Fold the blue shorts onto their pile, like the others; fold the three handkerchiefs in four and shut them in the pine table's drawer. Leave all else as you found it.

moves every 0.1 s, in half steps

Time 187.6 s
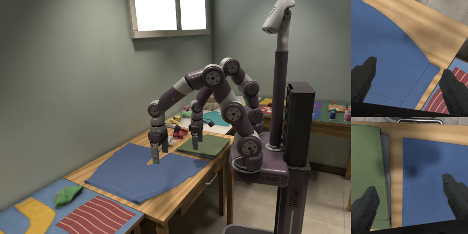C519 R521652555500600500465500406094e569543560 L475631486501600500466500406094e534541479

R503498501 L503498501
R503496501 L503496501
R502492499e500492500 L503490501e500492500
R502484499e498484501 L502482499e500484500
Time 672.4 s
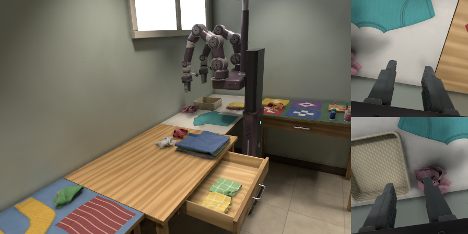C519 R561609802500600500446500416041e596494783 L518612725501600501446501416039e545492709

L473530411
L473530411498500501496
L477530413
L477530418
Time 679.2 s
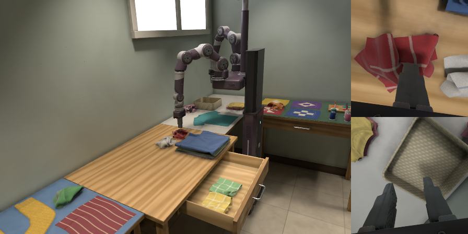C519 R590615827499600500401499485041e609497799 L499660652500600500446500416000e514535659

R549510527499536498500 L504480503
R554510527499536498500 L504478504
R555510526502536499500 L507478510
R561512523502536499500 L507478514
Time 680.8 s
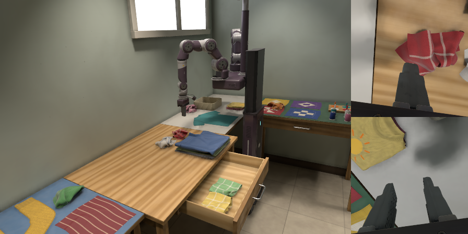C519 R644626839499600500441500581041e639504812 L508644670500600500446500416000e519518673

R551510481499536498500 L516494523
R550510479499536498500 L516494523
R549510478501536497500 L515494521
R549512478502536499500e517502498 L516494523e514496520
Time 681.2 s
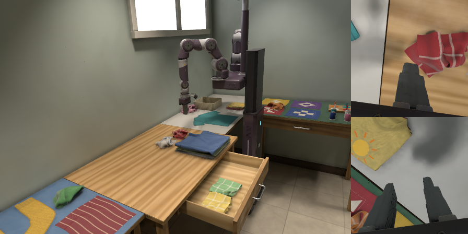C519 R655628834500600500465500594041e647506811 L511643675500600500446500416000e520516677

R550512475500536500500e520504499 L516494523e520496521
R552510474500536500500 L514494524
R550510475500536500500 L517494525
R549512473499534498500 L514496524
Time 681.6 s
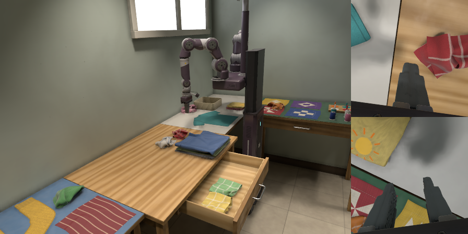C519 R664631830499600500488499599041e655507809 L514642680500600500446500416000e522515682

R549512473499534498500 L514496524
R549510473499536498500 L517496525
R551510472499536498500 L517496525
R547510474499532498500 L513498522
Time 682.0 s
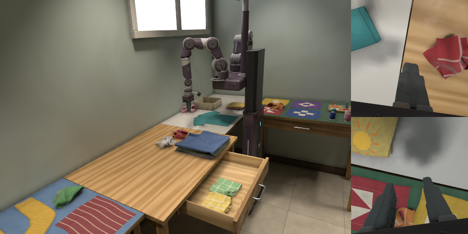C519 R676634823499600500518500598041e663510806 L518641686500600500446500416000e524514687

R539508476500528500500 L512498519502500499500
R529504481500520500500 L510500515
R518502487499514498500 L505500511
R510502493 Le528502502
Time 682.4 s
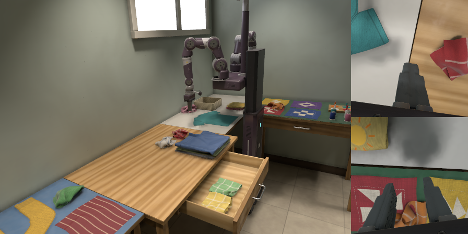C519 R683635819499600500534500594041e668511804 L520641690500600500446500416000e526514690

Le526502498
R499498498500500500500 Le526502498
Le526502498
Le528502497
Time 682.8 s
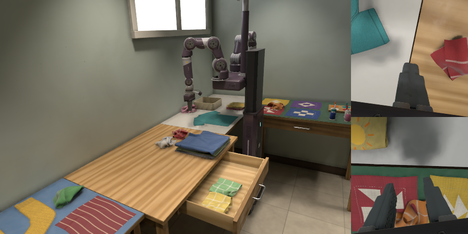C519 R684635819500600500535500594041e669511803 L520641690500600500446500416000e526514690

Le528502497
Le528502497
R498500501 Le526504498
L497500499
Le525504496
Le526504498
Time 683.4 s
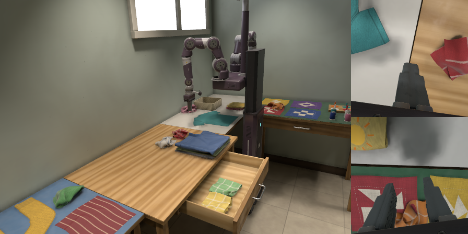C519 R683635819500600500535500594041e668512804 L520641690500600500446500416000e526515690

L499500498
Le528504497
hold
hold
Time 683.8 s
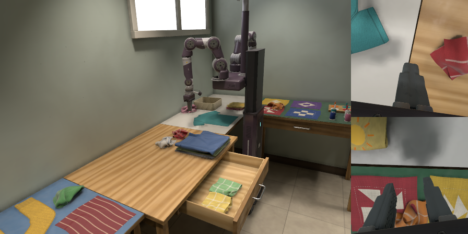C519 R683635819500600500535500594041e668512804 L520641690500600500446500416000e526515690

R508512494500500500497 L504510512
R516528487 L509522527e483520529
R527544482 L513532540e474532542
R535552480 L516540550
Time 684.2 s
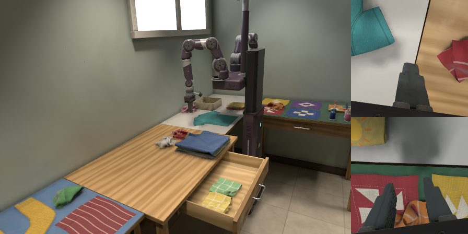C519 R687641817499600500535500594041e673517804 L522646695501600500446500416000e523519695

R536556478 L517544552
R533556477499500498474 L517542547
R530552479 L514540542
R527548482502500499495 L512540537
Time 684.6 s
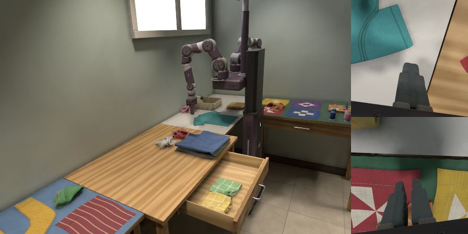C519 R694654812499600499535501594012e681528803 L525655706500600499446500416000e522528708

R521544485 L509538527
R514542488501500497495 L507536519
R507540492 L504536512
R504536496 L500534504
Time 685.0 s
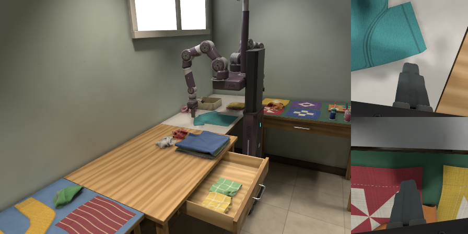C519 R698664810499600500535500594000e686538802 L527664711500600500446500416000e522537714

R503532496 L498530501
R501532497500500500500 L499530498
R499530498 L499530498
R499528498 L499528498
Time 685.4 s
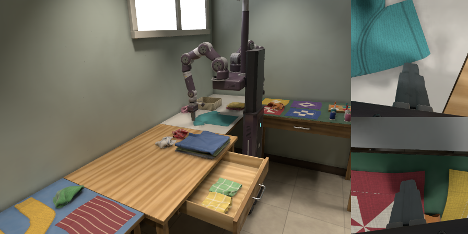C519 R698671809499600500535501594000e688545803 L527671711501600500446500416000e520544714

R499526498 L499526498
R500524500 L499524498
R502520499 L499522498
R499514498 L499518498
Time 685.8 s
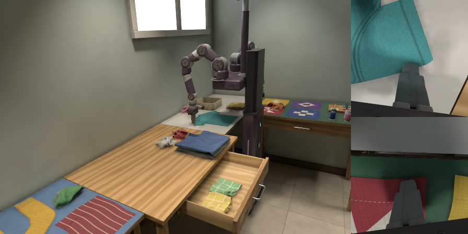C519 R698677809499600500535501594000e688551803 L527676711500600500446500416000e520550714

R499510498 L500512500
R499506498 L500508500
L497504499
hold
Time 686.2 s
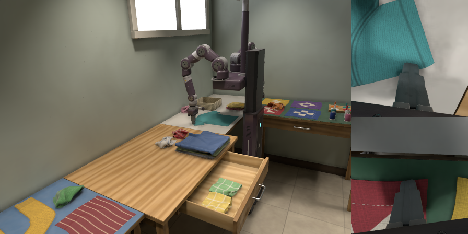C519 R698679809499600500535500594000e688552803 L527678711500600500446500416000e520552715

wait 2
R500500500
R501500502 L496502497
R502500504 L492502497
R505500506 L492502497
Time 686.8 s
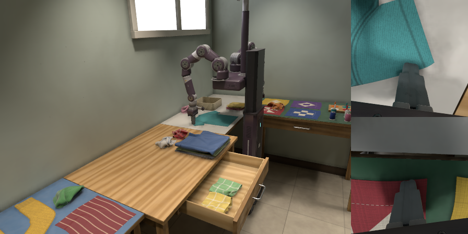C519 R699679810500600500535500594000e688553803 L526678711501600500446500416000e519551714

R503500505 L492502497
R504500507 L493502499
L495502498
R499500503 L495502498
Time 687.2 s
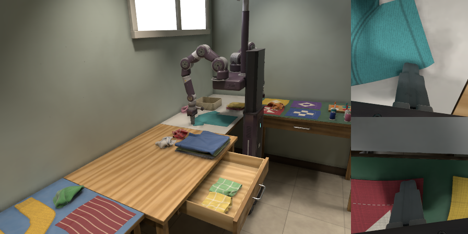C519 R699679811499600500535500594000e688553804 L525678710500600500446500416000e519551714

hold
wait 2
R501502502
hold
R500504500
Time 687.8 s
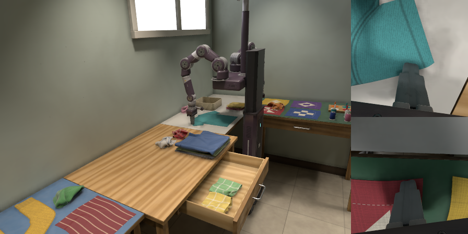C519 R699679811500600500535500594000e688553804 L525678710500600500446500416000e519551713

L502502499
R496504497 L504502500
R496504496 L507502501
R494504492 L509502500
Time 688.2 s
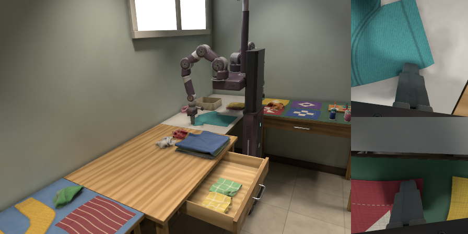C519 R699679811500600500535500594000e688553804 L526678711500600500446500416000e519551714

R493504490 L508502498
R492504488 L506502499
R491504487 L506502499
hold
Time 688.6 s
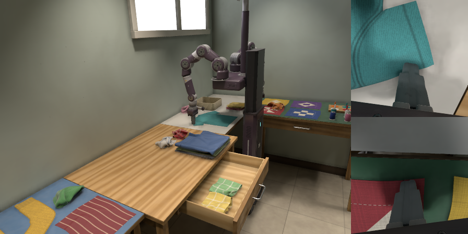C519 R699679810500600500535499594000e688552803 L527678711500600500446500416000e520551715

R493504490
hold
hold
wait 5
R494496492 L501496497
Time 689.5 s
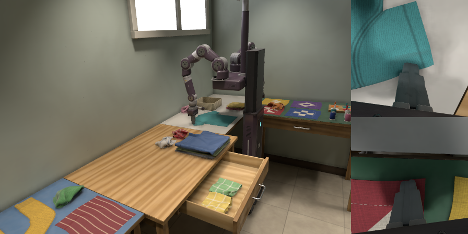C519 R699679810500600500535500594000e688552803 L527678711500600500446500416000e520551715

R494486492 L501486497
R501470497 L501476497
R502464499 L499468498
R504464503 L499464498
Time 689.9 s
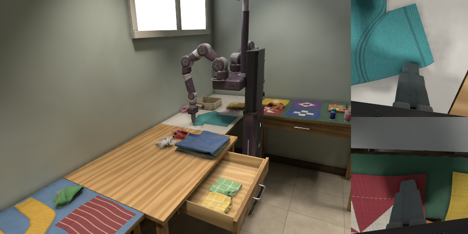C519 R699674809500600500535500594000e688547802 L527673711500600500446500416000e520547714

R505470502 L499460498500500500510
R507476501 L499458498500500500507
R510482502 L498458501500500500509
R514486502 L499456503
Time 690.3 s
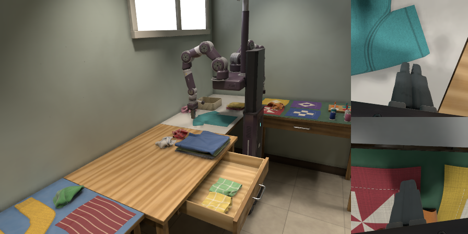C519 R701668810500600500535500594000e688543802 L527664711500600500446500416008e522537714

R520488499 L499452507499500498506
R525490496 L498450510
R530490496 L497448513500500500505
R536490496 L497446517
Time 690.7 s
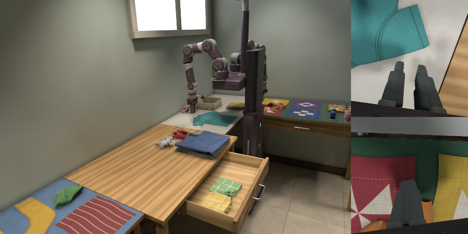C519 R706666810500600500535500594000e690541800 L527653713499600500446500416019e526526714

R542492495 L498446519501500497505
R548492494 L496444520
R547494492 L496442522499500498504
R548496494 L497444521
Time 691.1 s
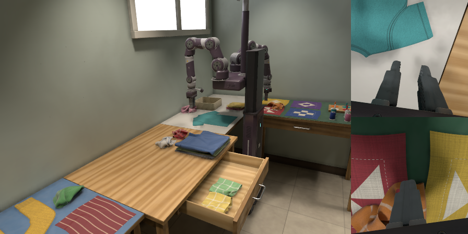C519 R716665809499600500535500594000e693542797 L526640718500600500446500416028e532514715

R544496494 L496452520
R533496495 L496464515
R521498496 L496474511
R510498497 Le471480523
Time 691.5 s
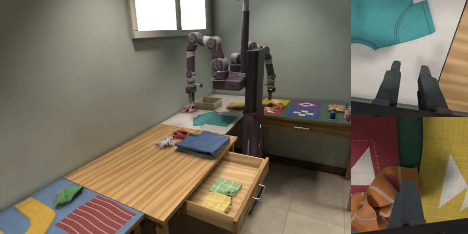C519 R724665808499600500535500594000e696544795 L526632722500600500446500416028e536506715

L498498501502500499503
Le467492523
L497498499500500500500
Le464492527
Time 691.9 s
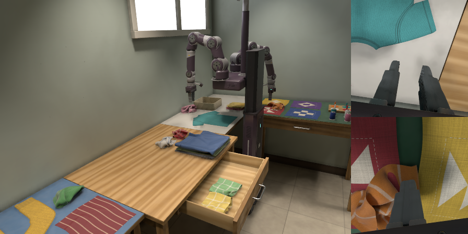C519 R724665807500600500535500594000e696545795 L526631722500600500446500416031e537506714

Le464494527
Le463494525
Le463494525
Le465494524
Le466494526
Le466494526
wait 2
R499504498
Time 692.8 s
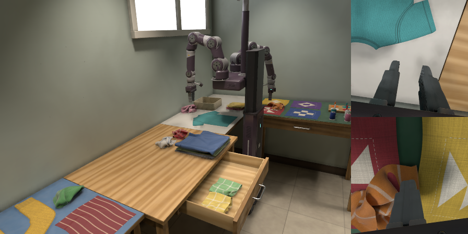C519 R724665807500600500535500594000e696545795 L526631722500600500446500416031e537506714

R499510498
R500516500
R502520499
R499522498
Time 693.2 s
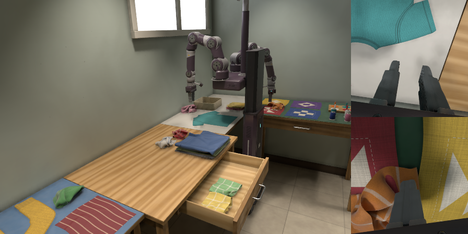C519 R725669807499600500535501594000e697548795 L526631722500600500446500416031e537506714

R499522498
R499524498
R501522497
R501520497
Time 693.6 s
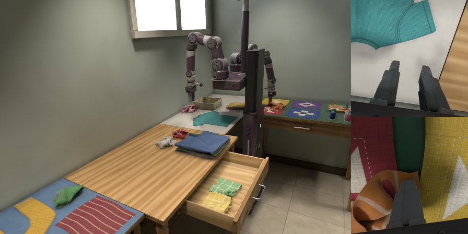C519 R725675807499600500535501594000e697554795 L526631722500600500446500416031e537506714

R502516499
R499512498
R499508498
hold
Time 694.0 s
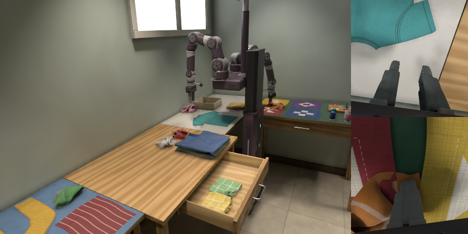C519 R725678807499600500535500594000e697557795 L526631722500600500446500416031e537506714

hold
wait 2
R500490500
R497480499500500500510
R497468499500500500507
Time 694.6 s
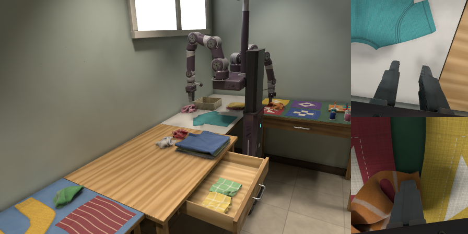C519 R725676807500600500535500594006e697555795 L526631722500600500446500416031e537506714

R497460499500500500503
R495458498
R493460499500500500504
R493462499500498500500
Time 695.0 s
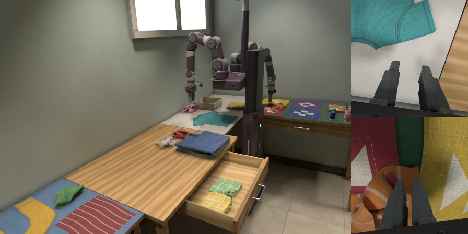C519 R725668807500600500535500594013e696547795 L526631722500600500446500416031e537506714

R491462500500496500506
R485464501500494500500
R478464504500492500506
R470464508501490502500
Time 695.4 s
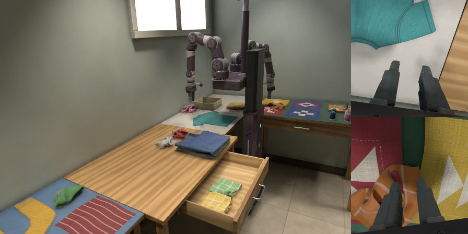C519 R721659808500600500531500595025e694538795 L526631722500600500446500416031e537506714

R462466510499490503506
R454466512498490501500
R447466515500490500506
R439466517500492500500
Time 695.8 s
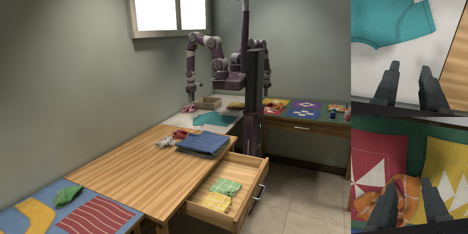C519 R714653810500600500524500597037e688530798 L526631722500600500446500416031e537506714

R434468520501492502505
R428468522501490502500 L499500498
R422468523500490500506
R414470525498490501500
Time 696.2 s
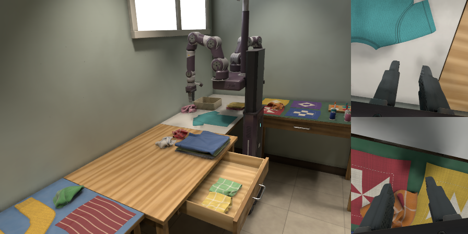C519 R697645816501600500516500599048e679521803 L526631722500600500446500416031e537506714

R410470530499490503506
R403472530501490502500
R402472531501490502505
R408474530501492502500
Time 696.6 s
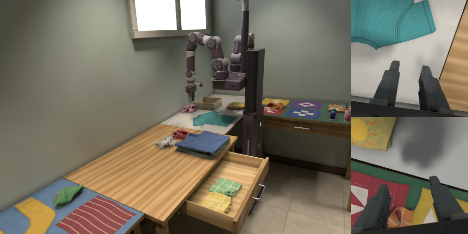C519 R676639823501600500509500600059e664514809 L526631722500600500446500416031e537506715

R417480526501494502500
R436486519501494502500
R455490513
R477492507
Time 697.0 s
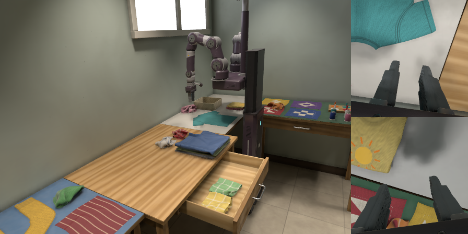C519 R662636828501600500505500600059e654511812 L525631722500600500446500416031e537506715

R492496502
hold
hold
hold
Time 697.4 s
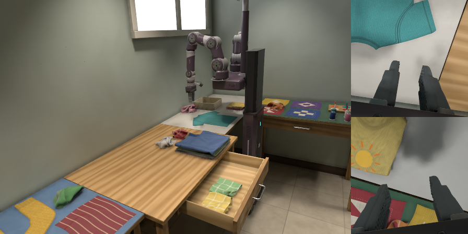C519 R661635829500600500505500600059e653510812 L526631722500600500446500416031e537506714

B494500500
B482499500
B470499500
B459499501
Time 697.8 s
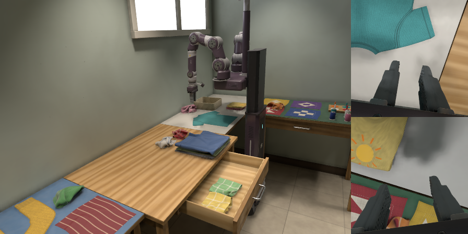C519 R666635826500600500505500600059e659510808 L531632719501600500446500416031e543505711

B450498501
B443497501
B438497501
B436498501
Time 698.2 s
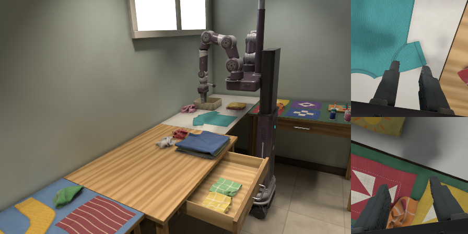C519 R688635812500600500504500600059e680510796 L552631705500600500447500415031e564506698

B437498501
R498498496500498500500 B441498501
R499498498 B447498501
B454498500
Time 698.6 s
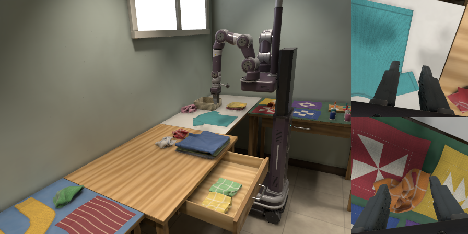C519 R710635799500600500503500600059e701510783 L575631691500600500447500415031e585506684

B464498500
B476499500
B488500500
hold
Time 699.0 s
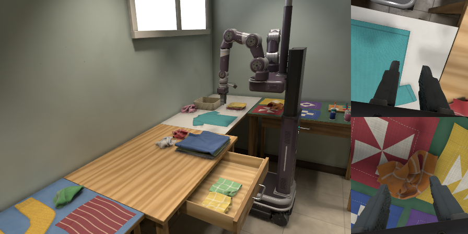C519 R720635793499600500503500600059e711510777 L585631685500600500447500415031e595506678

hold
hold
hold
hold
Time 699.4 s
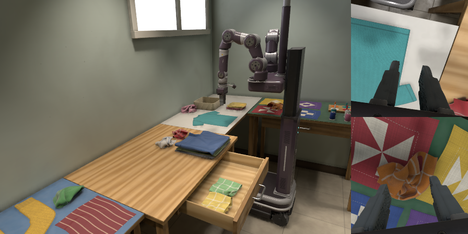C519 R719635793500600500503500600059e711510777 L584631686500600500447500415031e595506678

B499500500
B492500500
B482500500
B471500500
